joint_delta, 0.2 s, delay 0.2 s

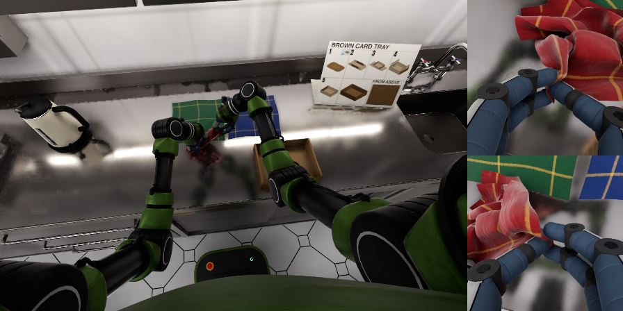R joints -7 27 73 52 -93 91, 636 -40 128, 9 22 -97, 17 -96 -20, 0, tips 0 -3 144, 12 7 145, -12 4 147. L joints -11 10 98 30 -76 125, 576 73 116, 14 0 -99, 43 -90 6, 0, tips 0 12 143, 12 2 145, -12 2 144. Torso joints 785. Base. Camera 99 -10 873, 48 -7 -88, -15 -99 0

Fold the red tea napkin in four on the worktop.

R488496586490498531500t500527482i500480490m500476486 L535539533542426411500t500477487i500519488m500517490 B500500500
